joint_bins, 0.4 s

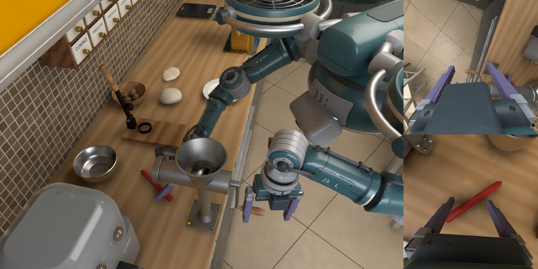R joints 61 22 -94 46 38 -46 -101, 522 -261 17, 52 -26 -81, -45 -90 0, 80. L joints 90 28 -74 81 89 -102 116, 398 121 266, 2 -7 -100, 89 -45 5, 80. Torso joints 708. Camera 684 394 913, -32 -63 -71, -87 50 -5

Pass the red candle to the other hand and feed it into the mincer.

128 128 128 128 128 128 128 127 128 128 128 128 128 128 128 255 128
